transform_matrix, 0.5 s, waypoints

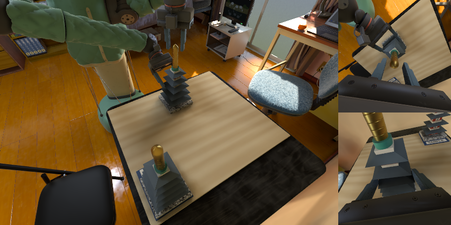R 569 412 867, 76 37 -53, 44 -90 -1, 92. L 597 426 1042, 0 0 -100, 52 85 0, 44. Camera 1132 310 1319, -63 9 -77, 19 98 -4
right matrix: 0.479 0.438 0.760 0.569 0.229 -0.899 0.374 0.412 0.847 -0.005 -0.531 0.867; gripper: 0.092
left matrix: -0.854 0.521 -0.003 0.597 0.521 0.854 0.002 0.426 0.004 0.000 -1.000 1.042; gripper: 0.044

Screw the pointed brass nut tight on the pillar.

right matrix: 0.498 0.366 0.786 0.568 0.198 -0.931 0.307 0.414 0.844 0.003 -0.536 0.868; gripper: 0.110
left matrix: -0.853 0.522 -0.003 0.596 0.522 0.853 0.002 0.441 0.003 0.000 -1.000 1.097; gripper: 0.086
